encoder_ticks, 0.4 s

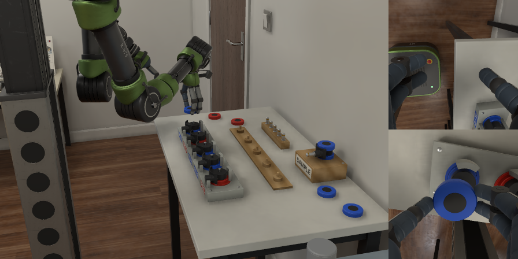R joints -48 17 92 33 -85 127, 387 206 961, 0 1 -100, 26 -96 -1, 46, tips 0 -31 145, 12 32 147, -12 32 147. L joints 75 -19 132 48 -98 114, 247 448 973, 14 -1 -99, 99 -8 14, 61, tips 0 40 145, 12 -39 147, -12 -39 146. Torso joints 712. Base. Camera 107 -1292 1510, 18 91 -39, 98 -20 -3
1506,2240,3099,2427,1078,3490,46,0,-31,145,12,32,147,-12,32,147,2900,1832,3545,2593,937,3341,61,0,40,145,12,-39,147,-12,-39,146,712,0,0,2048

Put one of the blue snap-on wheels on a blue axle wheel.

1523,2233,3123,2430,1050,3488,44,0,-30,145,12,31,147,-12,31,147,2900,1832,3545,2592,937,3341,62,0,40,145,12,-39,147,-12,-39,146,712,0,0,2048
